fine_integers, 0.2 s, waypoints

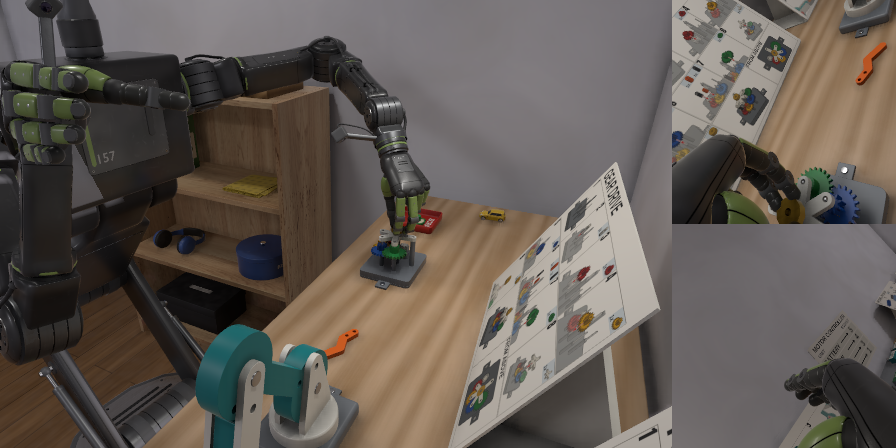R 538 -247 428, 95 32 -2, 32 -92 23, 96, tips 15 -12 123, 21 106 124, 4 106 125, -13 107 122, -28 104 102. L 506 282 99, 0 1 -100, -82 57 0, 15, tips 15 -33 123, 25 -63 125, 5 -63 125, -10 -43 56, -22 -42 51. Base. Camera 878 -458 491, -52 74 -43, 82 57 -1
53816,-24724,42807,-21174,-6082,-21496,9600,1495,-1195,12309,2111,10565,12424,395,10619,12530,-1255,10669,12162,-2814,10436,10223,50640,28246,9906,-14516,27794,53,1469,1456,-3328,12281,2478,-6267,12479,512,-6326,12495,-1028,-4313,5614,-2195,-4160,5086,0,0,0

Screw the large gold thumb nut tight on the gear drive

53809,-24721,42812,-21159,-6072,-21512,9600,1493,-1193,12310,2113,10562,12425,393,10616,12531,-1256,10666,12164,-2815,10434,10224,50636,28329,9871,-10358,29649,-1,5,1726,-6400,10846,2092,-4607,11826,526,-4656,11764,-1041,-4340,5604,-2151,-4149,5106,-5,3,5
